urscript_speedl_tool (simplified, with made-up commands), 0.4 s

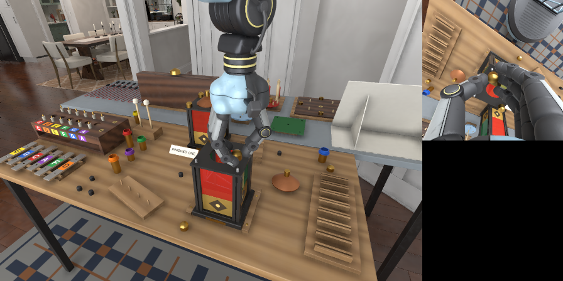R 47 289 425, -1 100 0, -99 -1 -11, 20, tips 0 -22 176, 30 13 177, 0 21 179, -30 13 177. Base. Camera 541, -2 53 85, 100 4 0

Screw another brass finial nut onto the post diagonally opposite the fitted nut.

speedl(in_tool([-0.002, -0.005, 0.051, 0.00, 0.00, 0.00]), a=5)
rq_move(248)
set_thumb([0.000, 0.000, 0.000])
set_index([0.000, 0.000, 0.000])
set_middle([0.000, 0.000, 0.000])
set_ring([0.000, 0.000, 0.000])
set_base([0.000, 0.000, 0.000])
